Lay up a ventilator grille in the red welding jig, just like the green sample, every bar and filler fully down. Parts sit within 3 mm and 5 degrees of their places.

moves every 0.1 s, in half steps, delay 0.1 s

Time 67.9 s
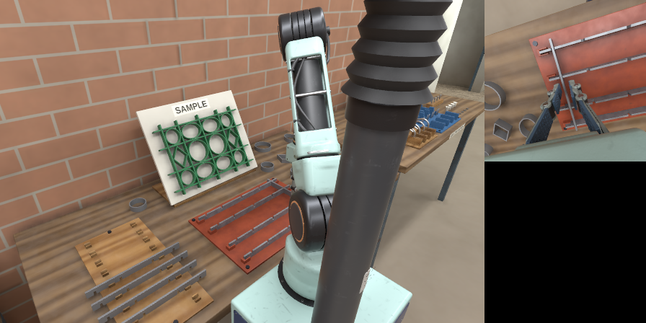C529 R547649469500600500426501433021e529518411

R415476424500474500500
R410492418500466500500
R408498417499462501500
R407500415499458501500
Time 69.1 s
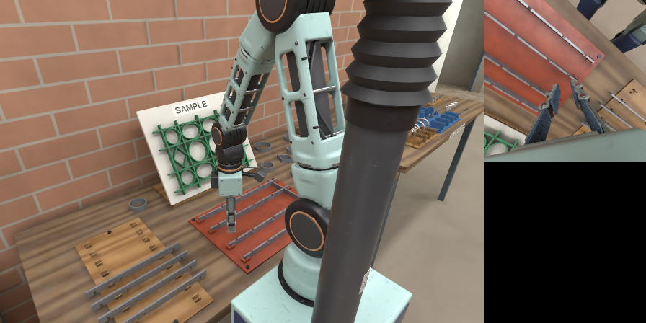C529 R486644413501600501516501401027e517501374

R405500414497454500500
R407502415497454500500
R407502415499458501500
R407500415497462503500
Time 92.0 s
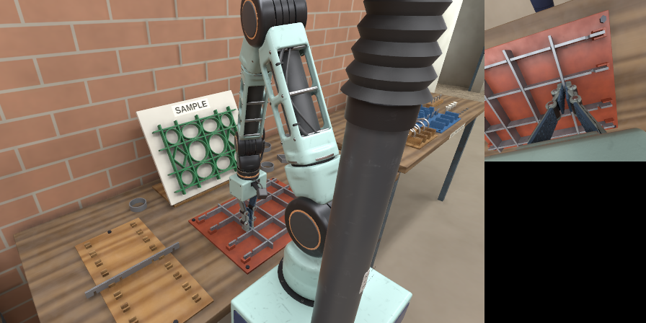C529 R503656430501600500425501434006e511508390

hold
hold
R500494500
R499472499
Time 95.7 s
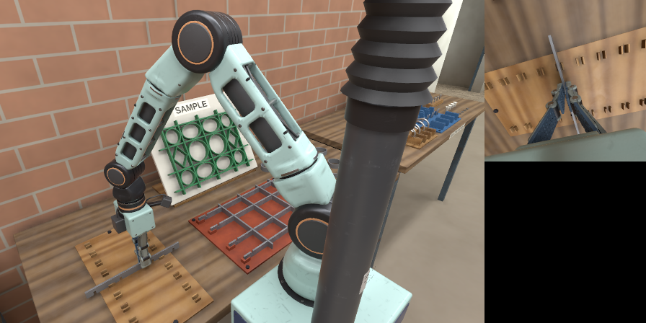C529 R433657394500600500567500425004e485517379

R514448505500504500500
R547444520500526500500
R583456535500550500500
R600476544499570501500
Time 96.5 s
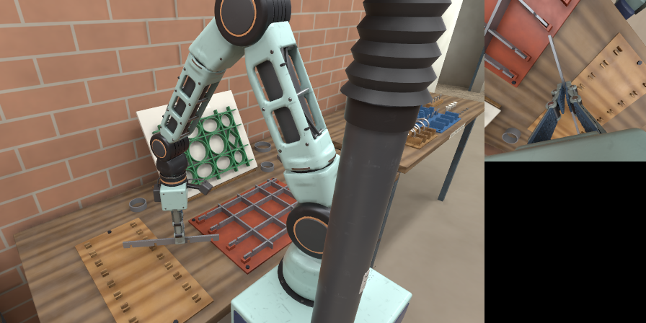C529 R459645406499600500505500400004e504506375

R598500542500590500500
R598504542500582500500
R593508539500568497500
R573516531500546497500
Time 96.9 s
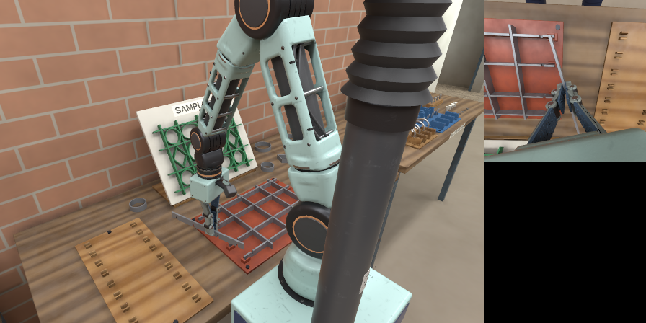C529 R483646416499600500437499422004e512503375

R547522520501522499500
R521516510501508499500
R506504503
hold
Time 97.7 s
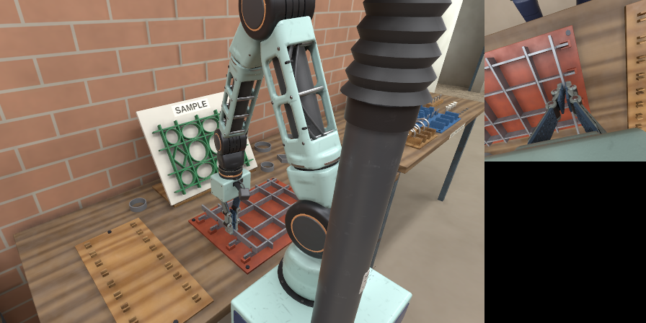C529 R491650419500600500425500434004e511504378

R500510500
R500510500
R500508500500500500500
R500510500
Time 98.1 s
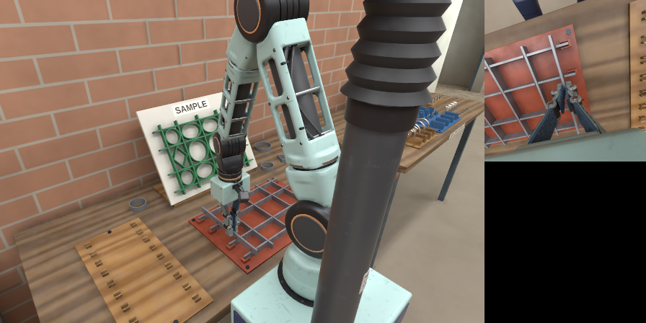C529 R491652419501600501425501434004e510505380

R500510500
R500510500
R499508499
R499510499
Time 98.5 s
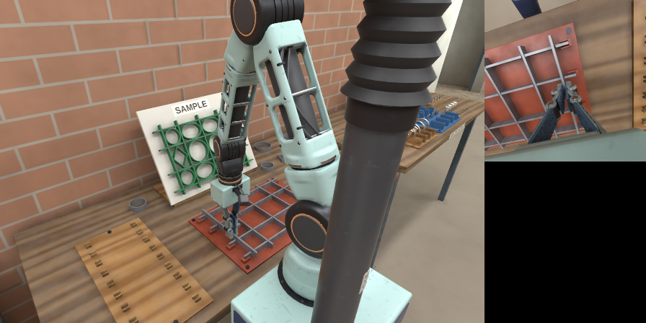C529 R491654419501600501425501434004e508506382

R500510500
R500510500
hold
hold
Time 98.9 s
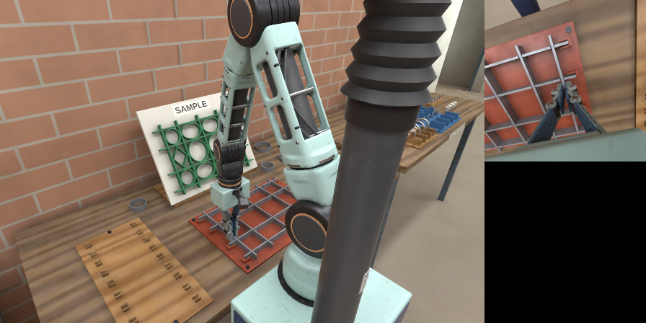C529 R491656419501600501425501434004e507507383

R500500500
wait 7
R500498500500500500515
R500500500
hold
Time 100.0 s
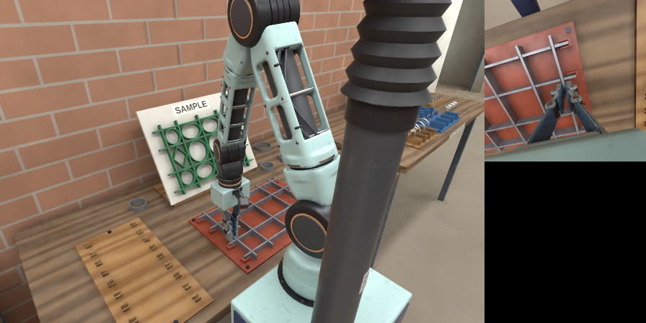C529 R491656419501600500425501434017e507507383

hold
hold
R497482500
R492456503
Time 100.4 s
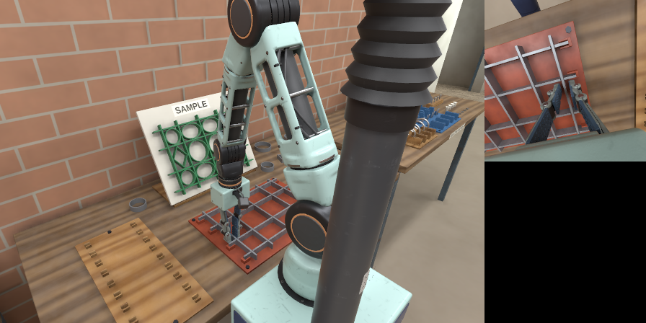C529 R491656419501600500425501434021e507507383

R465446511
R425456522500500500540
R396474533499500499540
R385490536499500499540
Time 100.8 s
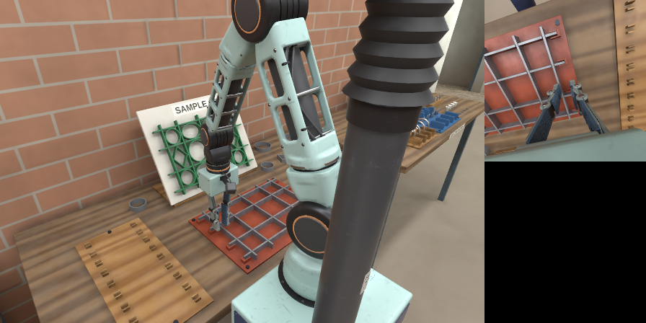C529 R480646423501600501425501434027e509505378

R382498536499500501540
R379500536500500503535
R379500539
R383500540
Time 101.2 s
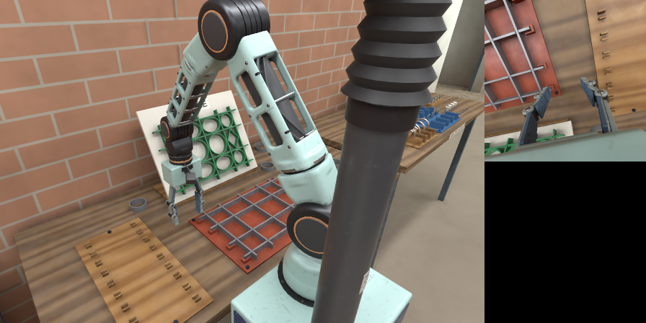C529 R451645432502600500425501434080e492514384

R382500544
R385500550501500504500
R389500557
R396498567
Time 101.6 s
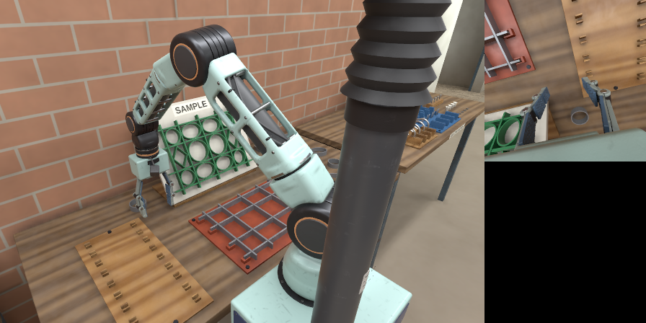C529 R426645442501600500425500434080e478528390

R409500577
R425504586
R443512576
R463522556
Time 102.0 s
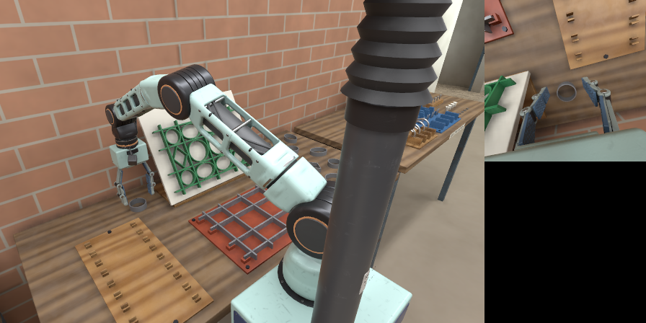C529 R409646458501600499425500434080e470549402

R479520530
R493508513
hold
R499498501
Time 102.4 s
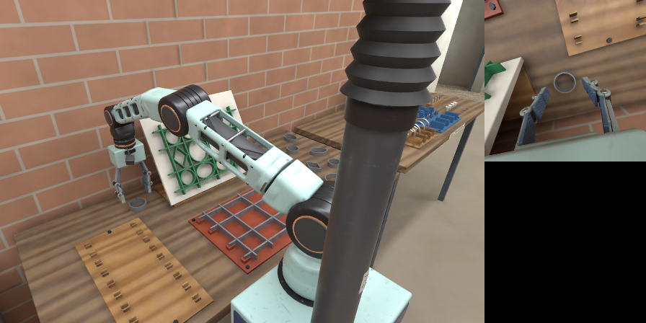C529 R407649462500600500425500434080e468555405

hold
hold
R501510501
R503526500
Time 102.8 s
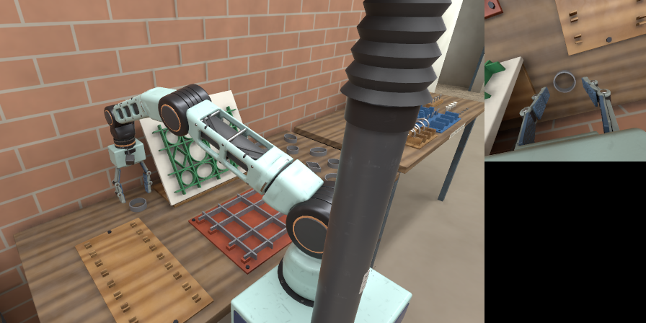C529 R407649463500600500425500434080e468555405

R503536500
R500534500
R500522500
R500508500500500500469
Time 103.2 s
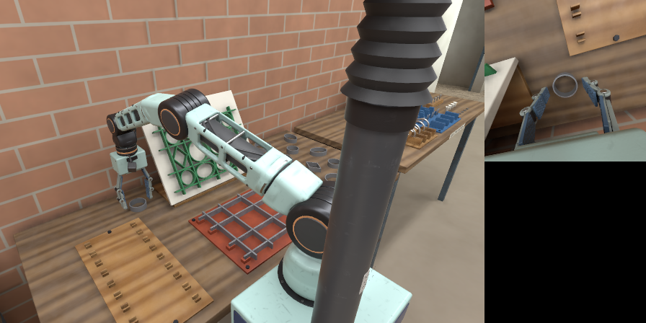C529 R407656463500600500425500434080e468557405

hold
hold
hold
hold
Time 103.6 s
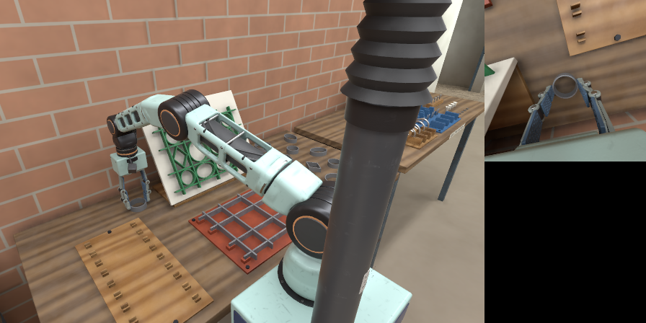C529 R407656463500600500425500434057e468558405

hold
hold
R501482499
R503454497
R522440483
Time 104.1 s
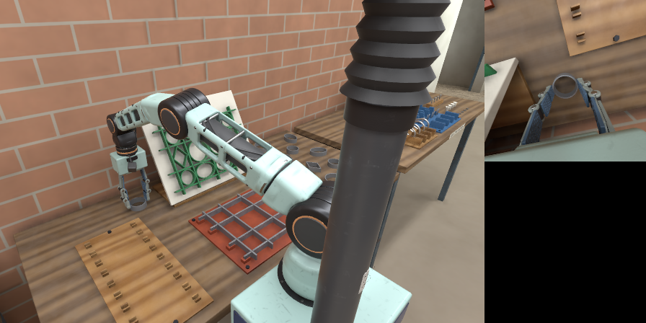C529 R407654462500600500425500434057e468557405

R556446459
R582464438e542384446
R598482428
R609498433
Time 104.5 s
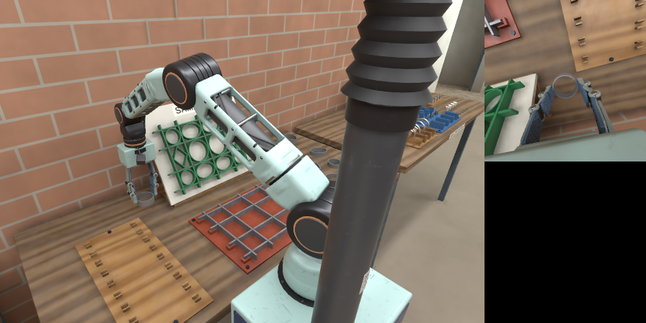C529 R423644451499600501425500434057e477532394

R616502446
R621504461
R627502475
R627502489
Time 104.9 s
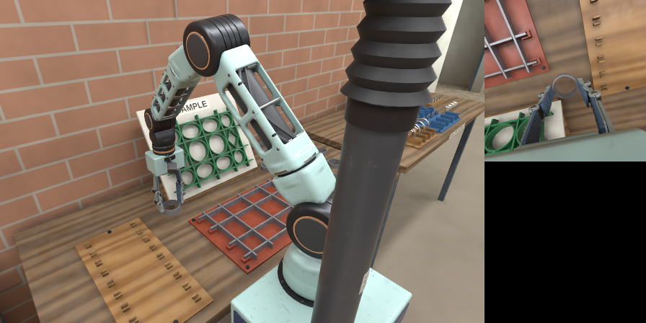C529 R445644442499600501425500434057e487520389

R626502499
R630502506
R629500511
R628498515
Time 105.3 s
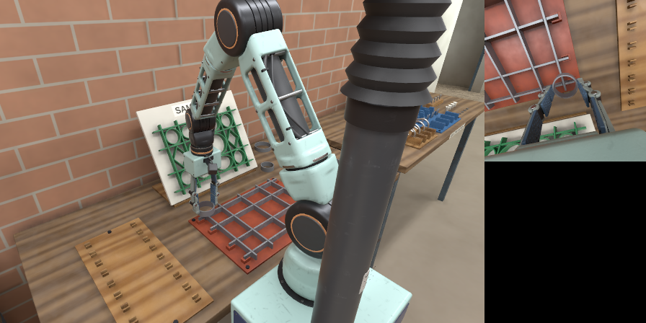C529 R473644442499600500425500434057e501512388

R626498519
R628500520
R626500522
R626498522
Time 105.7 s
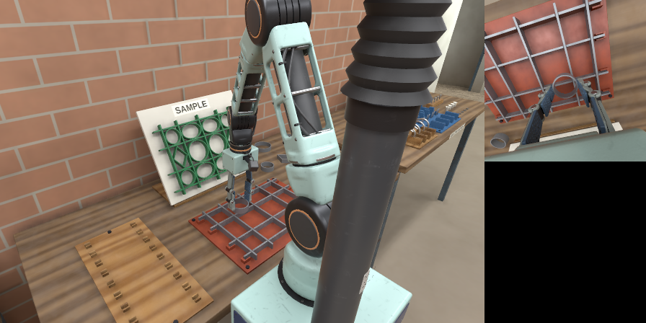C529 R501644446499600500425499434057e513508390

R623498522
R626500522
R626500522
R619502521
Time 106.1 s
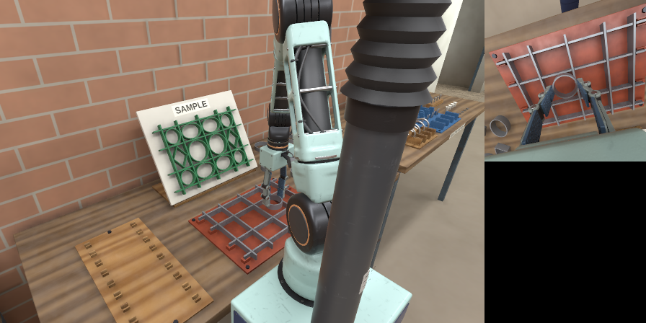C529 R528644451499600500425499434057e524507393

R612506519
R591514515
R561520512
R533518507
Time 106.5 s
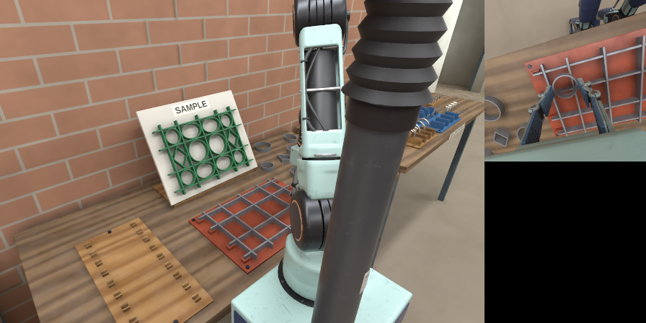C529 R551647455499600500425499434057e534510400

R511508503
hold
hold
hold
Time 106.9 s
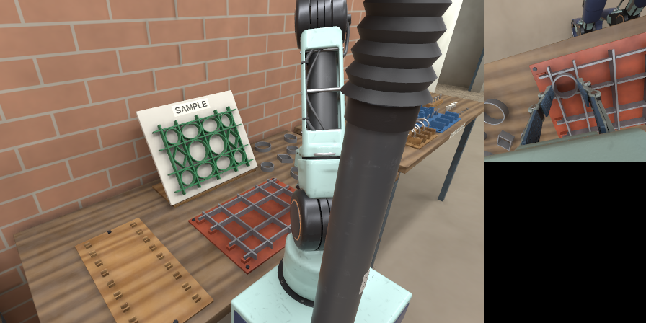C529 R552648455499600500425500434057e535511401

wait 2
R497500500
R494504500
R496506499
R500508500
R500508500
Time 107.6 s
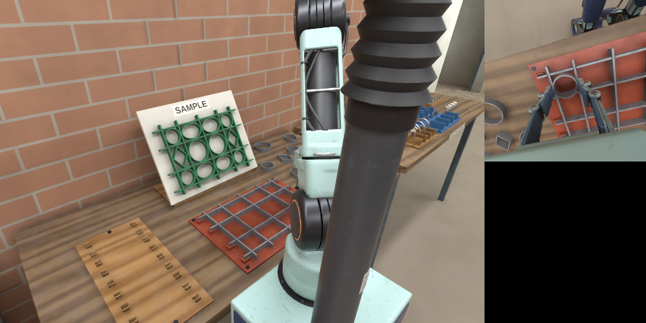C529 R552649455500600500425500434057e534511402

R500508500
R500508500e492504506
R500508500
R500508500
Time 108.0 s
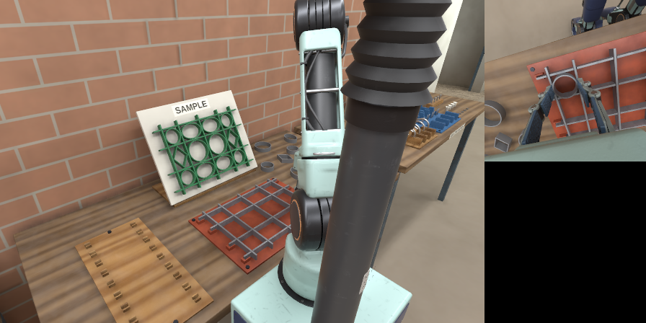C529 R552651455499600500425500434057e534512403

R500508500
hold
hold
R500500500500500500517
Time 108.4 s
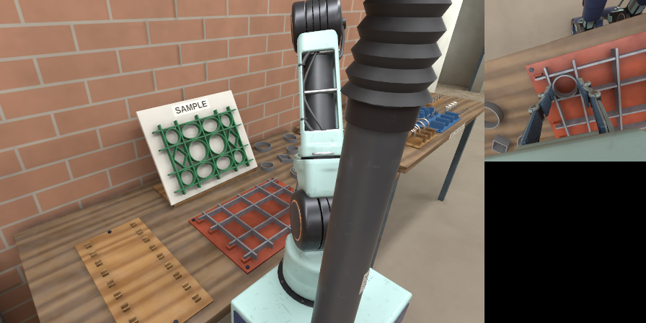C529 R552652455499600500425500434057e534513404

hold
hold
hold
R500500500500500500531
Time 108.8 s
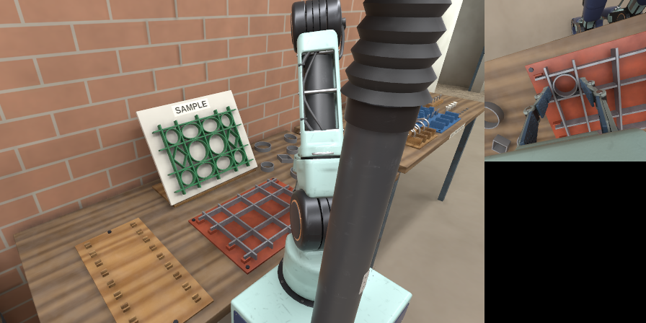C529 R552652455499600500425500434074e534513404

R507486507
R517464520
R538460545
R559474571
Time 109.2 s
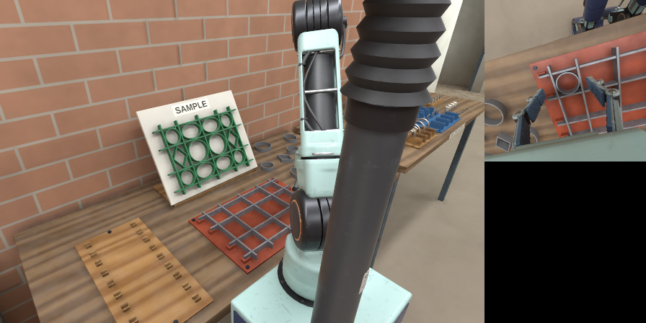C529 R553648457499600500425500434104e534512403

R577490591
R584498598
R584502598501500499500
R582502599
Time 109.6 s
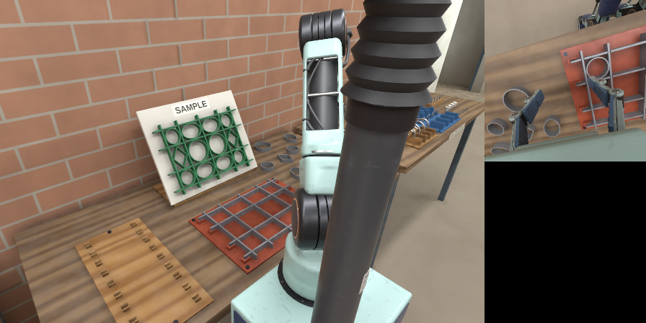C529 R569645475499600499425499434105e541520413

R578504595
R575508592
R561516575
R543524553
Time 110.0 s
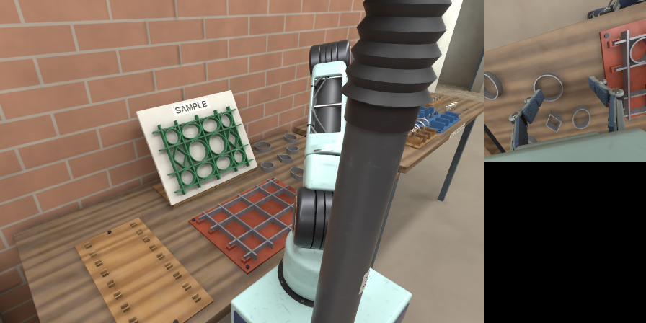C529 R588646498499600499425499434105e553541429

R523520531
R510510513
hold
hold
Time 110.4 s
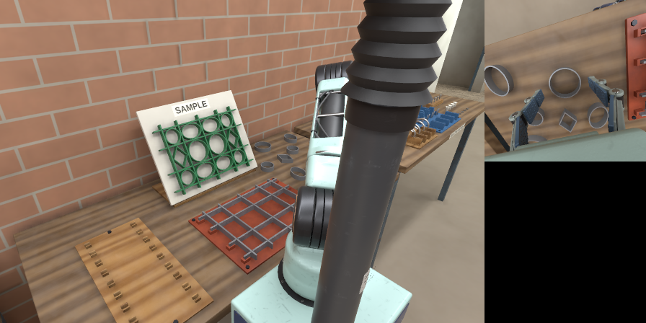C529 R592650503499600500425499434105e556546431

R499502501
R499516501
R499530504
R500534503
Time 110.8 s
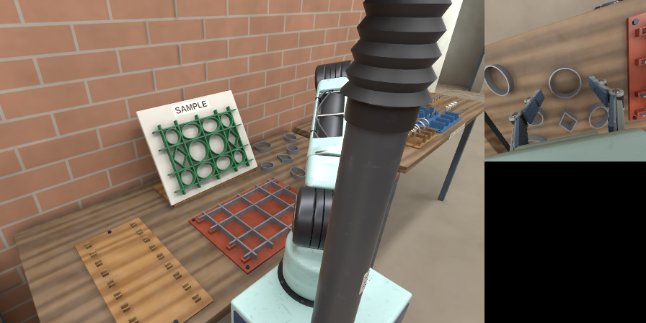C529 R592652504500600500425500434105e556547432

R500528500
R500516500
R500504500501500499469
hold
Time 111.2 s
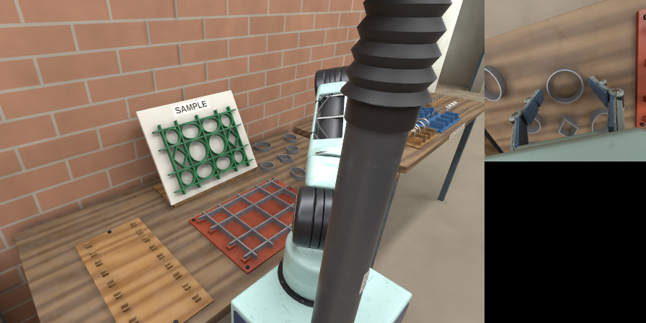C529 R592657504500600500425500434105e556549433

hold
hold
hold
hold
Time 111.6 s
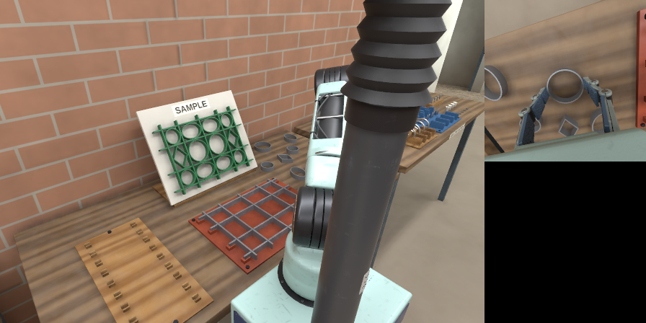C529 R592657504500600501425501434082e556549432

R500496500
R500472500
R493446496
R463440475
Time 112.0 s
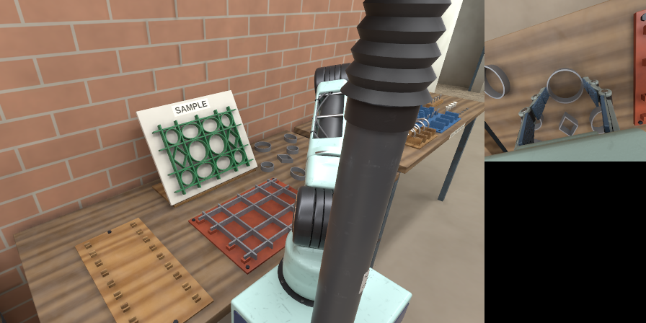C529 R591651503500600501425501434082e555545431

R431448453
R408468437e437420456
R401488430e434432456
R397500428
